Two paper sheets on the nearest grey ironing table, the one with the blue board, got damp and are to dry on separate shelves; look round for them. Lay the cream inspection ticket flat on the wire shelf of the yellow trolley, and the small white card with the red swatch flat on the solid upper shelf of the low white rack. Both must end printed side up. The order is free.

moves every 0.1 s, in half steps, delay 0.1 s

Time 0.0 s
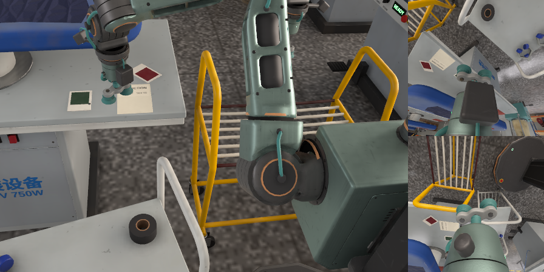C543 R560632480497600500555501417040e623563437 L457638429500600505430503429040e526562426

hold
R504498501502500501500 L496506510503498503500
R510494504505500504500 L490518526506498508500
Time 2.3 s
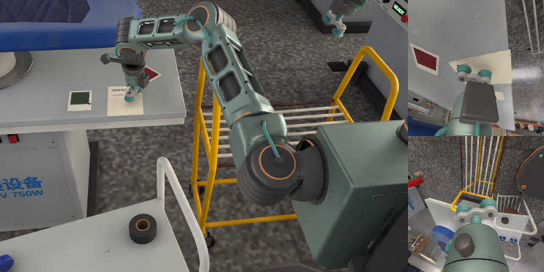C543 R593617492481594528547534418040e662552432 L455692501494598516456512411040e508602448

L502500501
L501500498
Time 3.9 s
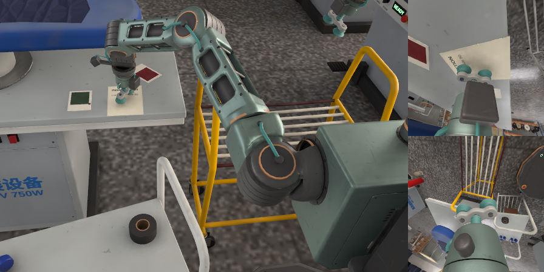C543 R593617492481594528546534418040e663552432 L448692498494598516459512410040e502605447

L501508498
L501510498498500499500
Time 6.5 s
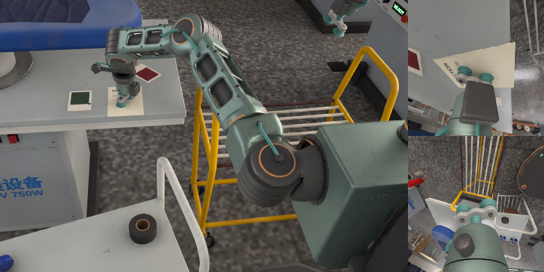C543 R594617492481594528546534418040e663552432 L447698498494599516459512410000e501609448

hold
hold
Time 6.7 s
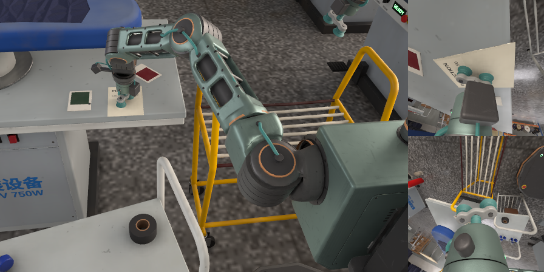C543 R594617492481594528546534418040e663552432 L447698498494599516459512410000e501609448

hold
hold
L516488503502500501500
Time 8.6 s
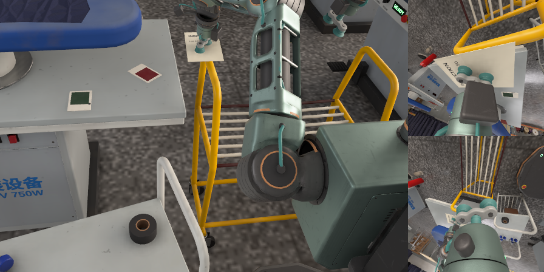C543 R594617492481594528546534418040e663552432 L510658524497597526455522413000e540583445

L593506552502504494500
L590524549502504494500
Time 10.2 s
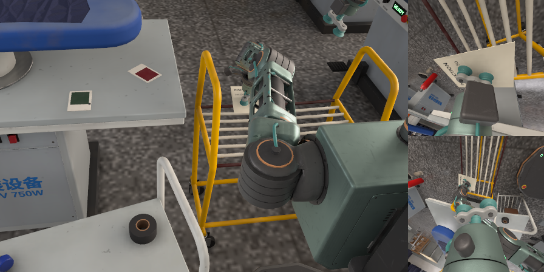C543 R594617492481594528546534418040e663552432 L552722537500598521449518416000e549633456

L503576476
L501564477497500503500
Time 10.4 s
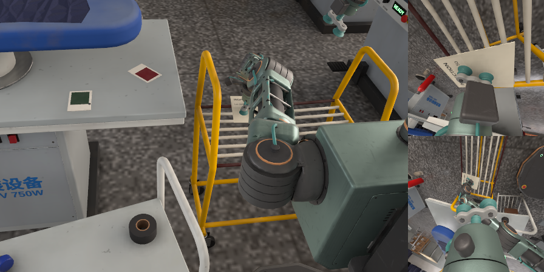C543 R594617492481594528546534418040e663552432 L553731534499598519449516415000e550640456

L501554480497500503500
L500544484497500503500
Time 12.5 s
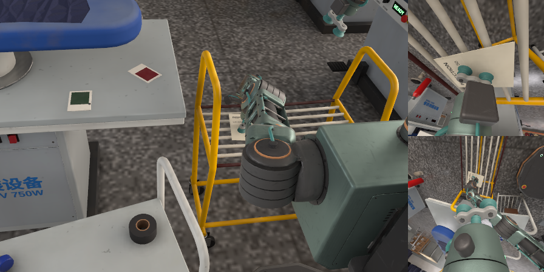C543 R593617492481594528546534418040e663552433 L553747529496599516448512416000e548655453

L500500500500500500530
hold
hold
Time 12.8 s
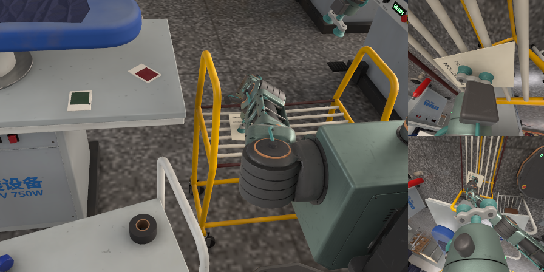C543 R594617492481594528546534418040e663552432 L553747529496599516448511416000e548655453

hold
hold
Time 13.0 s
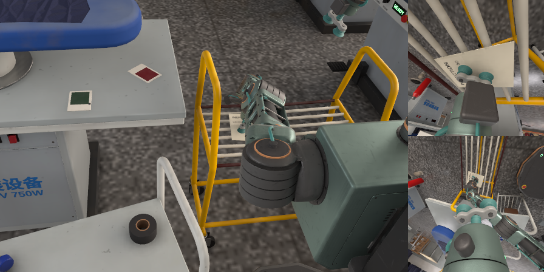C543 R594617492481594528546534418040e663552432 L553747529496599516448512416040e548655453

hold
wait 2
L502482510503496500500
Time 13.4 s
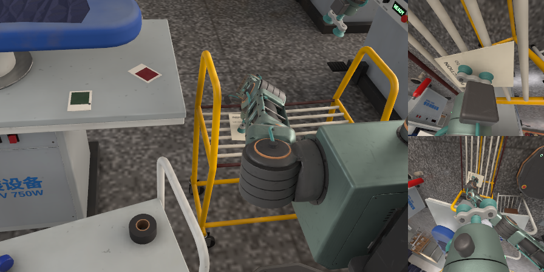C543 R594617492481594528546534418040e663552432 L553747529496599516448512416040e548655453

L501460520505490497500
L502438528507484495500
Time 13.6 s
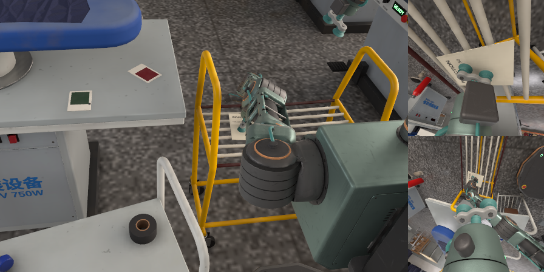C543 R593617492481594528547534418040e663552432 L553744531496598517450513415040e548654453

L501422533507480495500
L500408537507476495500
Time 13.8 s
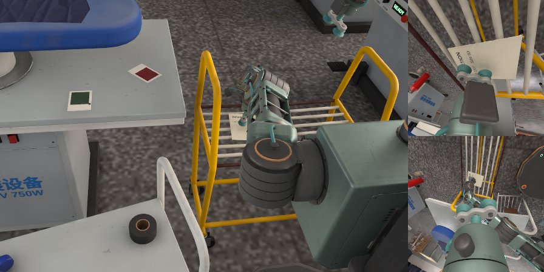C543 R593617492481594528546534418040e663552433 L553737534497598520456516412040e549648454

L497402537508472494500
L493398536508470491500
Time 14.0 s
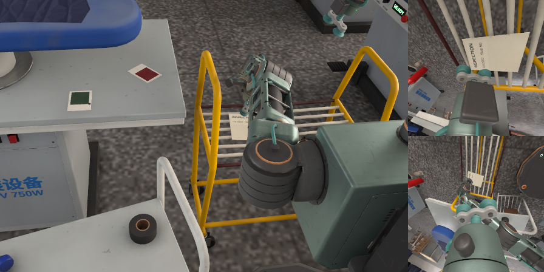C543 R593617492481594528546534418040e663552432 L553727538497597522465520408040e549642455

L490398533508468491500
L484396531508466491500
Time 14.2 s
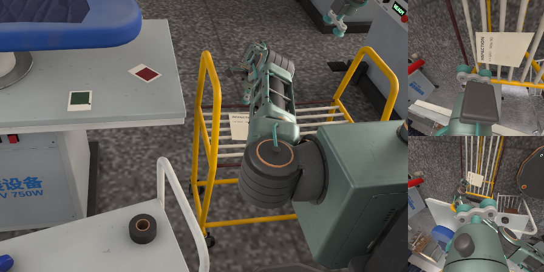C543 R594617492481594528546534418040e663552433 L552713543497597526480525405040e549631456

L479398527506464490500
L473398525505462488500
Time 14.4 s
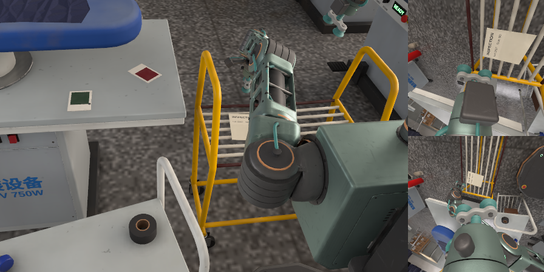C543 R594617492481594528546534418040e663552433 L550701546498596528493528404040e548624456

L466400521505462488500
L460402516505462488500
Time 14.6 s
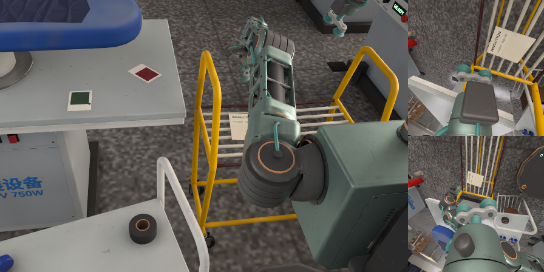C543 R594617492481594528546534418040e663552432 L546691548498595530509530405040e545617456

L453404512504460490500
L442408505504458490500
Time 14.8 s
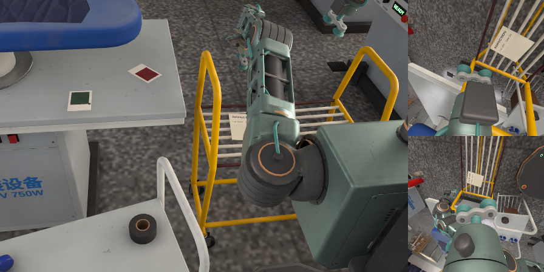C543 R593617492481594528547534418040e663552433 L543683549498595531520530407040e544614456

L433414500504458490500
L424424493502458491500
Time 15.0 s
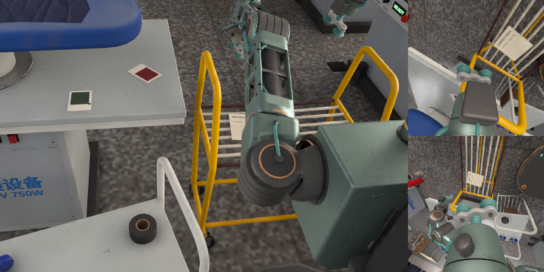C543 R594617492481594528546534418040e663552432 L536673550496595531536531412040e541608455

L415436487501458493500
L408452484500460494500
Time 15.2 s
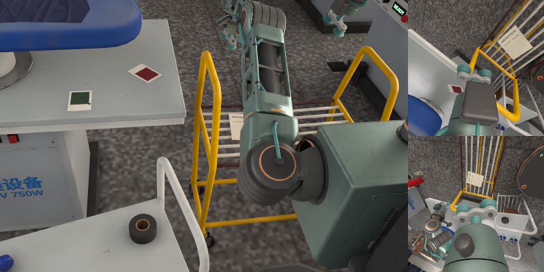C543 R593617492481594528546534418040e663552433 L528665549494595532550530419040e537602453

L399468482500460494500
L396486479500458494500
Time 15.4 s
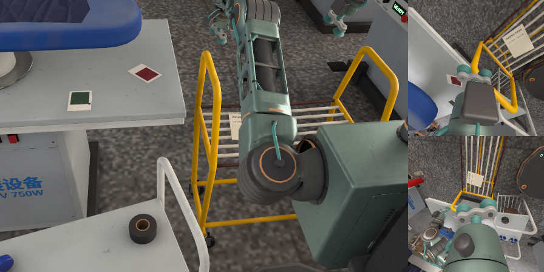C543 R594617492481594528546534418040e663552433 L517660547492595531563529428040e533598452

L396504479500458494500
L398520480500460494500
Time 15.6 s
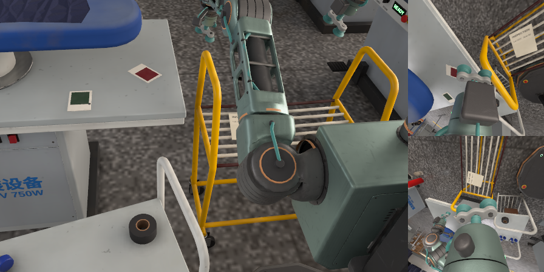C543 R593617492481594528546534418040e663552433 L503660544489595528577526442040e525596450

L399534482500462494500
L404546483501464496500
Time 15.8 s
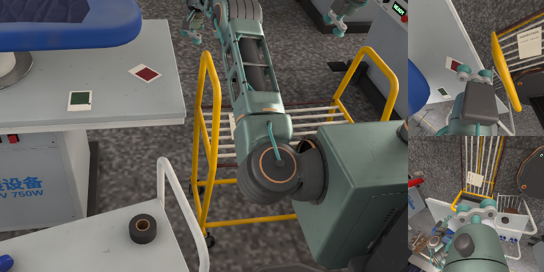C543 R594617492481594528546534418040e663552432 L495662542488595527583525450040e522597450

L411556484501466496500
L418562487501468496500
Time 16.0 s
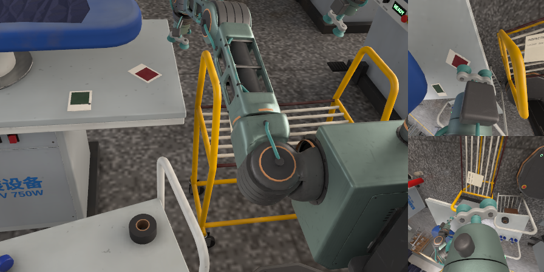C543 R593617492481594528546534418040e663552433 L485668540486596526589523462040e517600450

L426564491501470496500
L436564492501474496500
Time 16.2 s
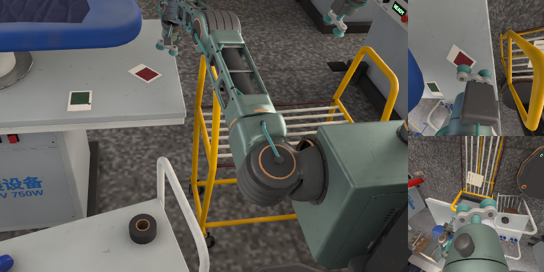C543 R593617492481594528546534418040e663552433 L476674539485596524594522473040e512606451

L446560492501478496500
L454552492500482497500
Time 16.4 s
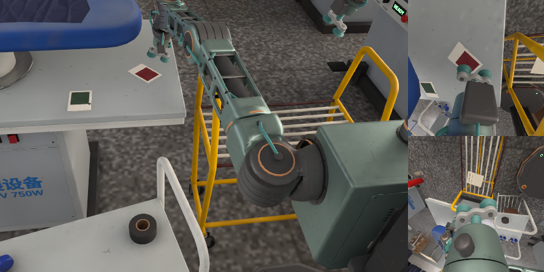C543 R593617492481594528547534418040e663552433 L469681538485596523596520482040e508614451

L464544493500486497500
L473538495500490497500
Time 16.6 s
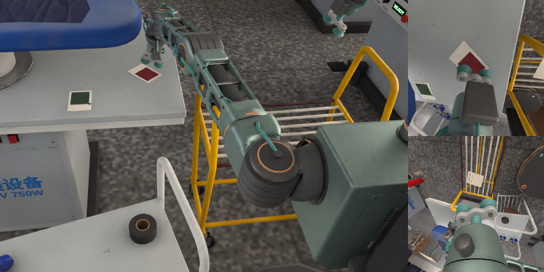C543 R593617492481594528546534418040e663552432 L465687537484596521598519488040e504621451

L479528497501492498500
L489516498
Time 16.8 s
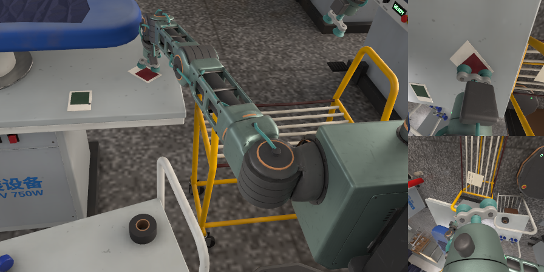C543 R593617492481594528546534418040e663552432 L462691536485597521598517491040e502629451

hold
L500498500
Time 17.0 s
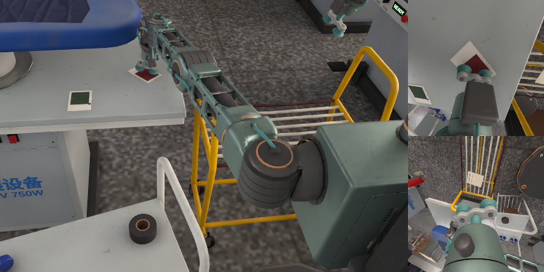C543 R593617492481594528547534418040e663552432 L461692536484597521598517493040e501632450

hold
hold
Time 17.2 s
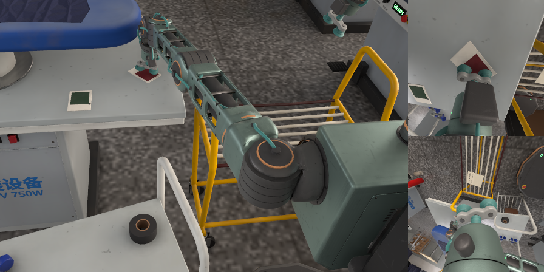C543 R594617492481594528546534418040e663552432 L461692536484596521598518493040e501632450

hold
L500502497
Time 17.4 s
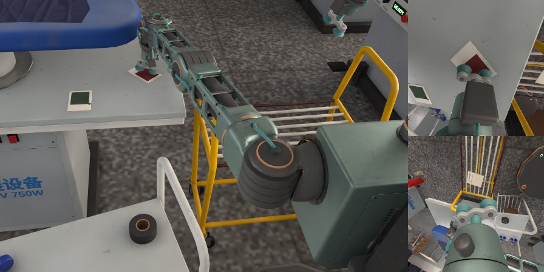C543 R593617492481594528547534418040e663552432 L461692536484596521598518493040e501633450

L501506496
L501508493500498500500
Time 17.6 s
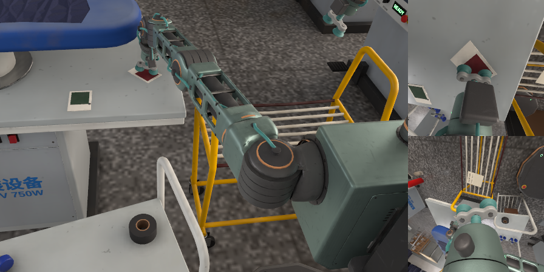C543 R593617492481594528547534418040e663552433 L461692536484596521598518493040e501632450

L501510493
L501510496
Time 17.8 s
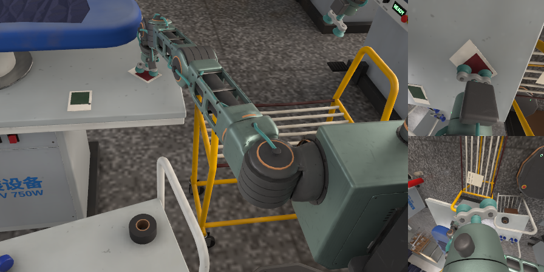C543 R593617492481594528546534418040e663552432 L461693535484596521598518494040e501629450

L501510498
L500510500
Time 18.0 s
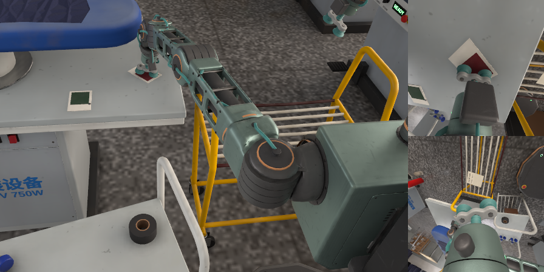C543 R593617492481594528546534418040e663552432 L461695535484596521598518494040e502629450

L500512500
L500512500
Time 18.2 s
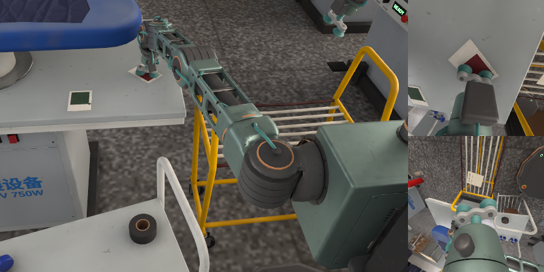C543 R593617492481594528546534418040e663552432 L461696535484596521598518494040e501629450

L500512500
L501514498
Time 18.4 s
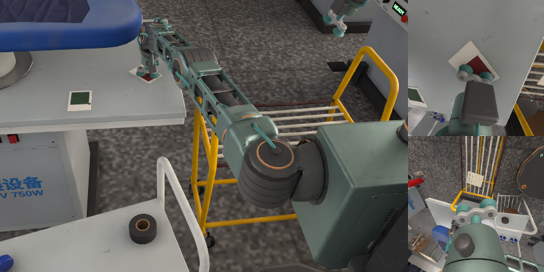C543 R593617492481594528546534418040e663552432 L461697535484596521598518494040e501631450

L500514497
L500500500
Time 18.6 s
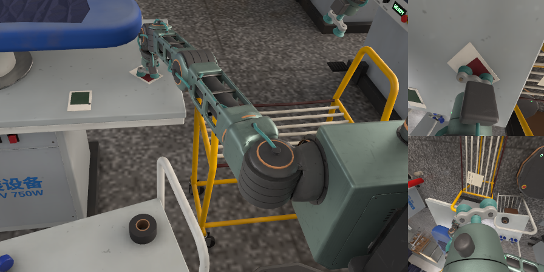C543 R594617492481594528546534418040e663552432 L461698535484596521598518494040e501632450

hold
hold
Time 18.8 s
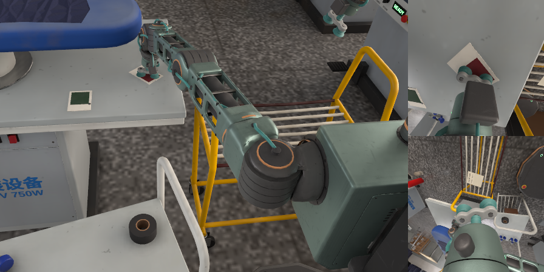C543 R594617492481594528546534418040e663552433 L461697535484596521598518494040e501632450

hold
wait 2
L497504503
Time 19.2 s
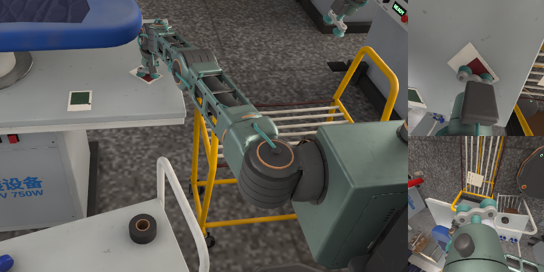C543 R594617492481594528546534418040e663552433 L461697535484596521598518494040e501632450

L495508503
L495508503
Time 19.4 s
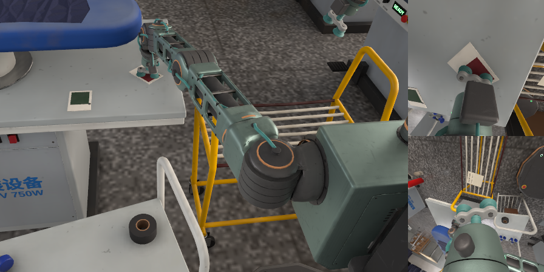C543 R594617492481594528546534418040e663552432 L461697535484596521598518494040e501635450

hold
hold
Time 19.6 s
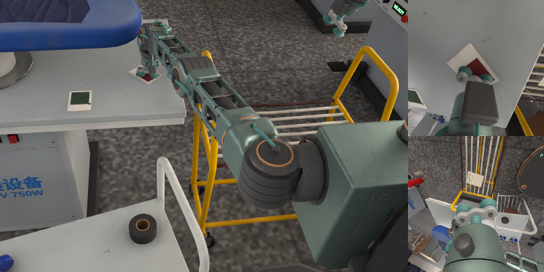C543 R594617492481594528546534418040e663552432 L461698535484596521598518493040e501638450

hold
L498504499500500500460
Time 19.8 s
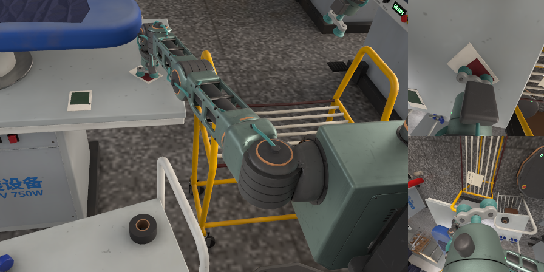C543 R594617492481594528546534418040e663552432 L460698535484596521598518493040e501638450

hold
hold
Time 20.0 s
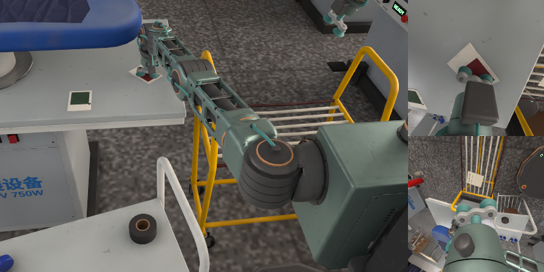C543 R594617492481594528546534418040e663552432 L460698535484596521598518493040e501638450

hold
L500504500
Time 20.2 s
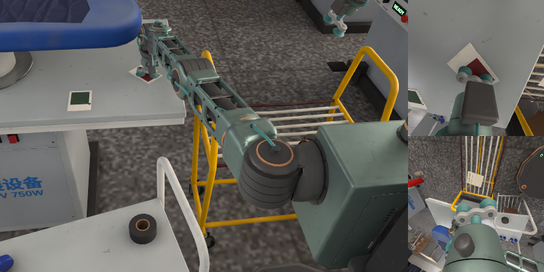C543 R594617492481594528546534418040e663552433 L460698535484596521598518493000e501638450

hold
hold
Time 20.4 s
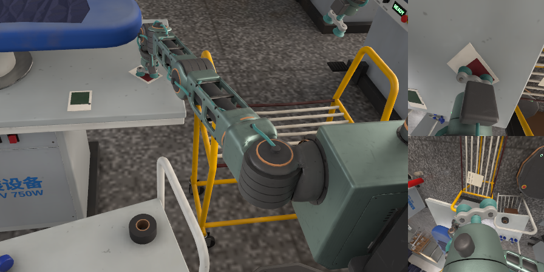C543 R594617492481594528546534418040e663552433 L460698535484596521598518493000e501638450

hold
L505494494503498500500
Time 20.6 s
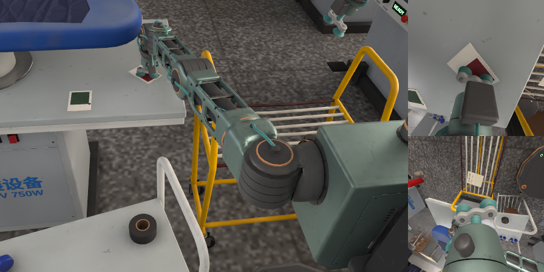C543 R594617492481594528546534418040e663552433 L461698535484597521598518493000e501638450

L509482481504496498500
L510470467506496500500
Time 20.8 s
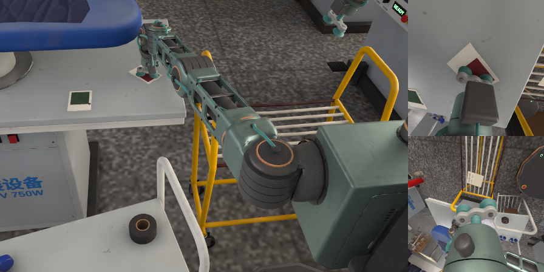C543 R593617492481594528547534418040e663552432 L461698535484596521598517494000e501632450

L511460448506494500500
L506454429504492501500
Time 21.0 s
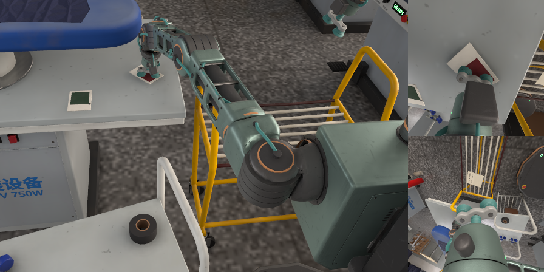C543 R594617492481594528546534418040e663552432 L462694530484596524598517496000e503611449

L498456411504490498500
L490466399504486498500
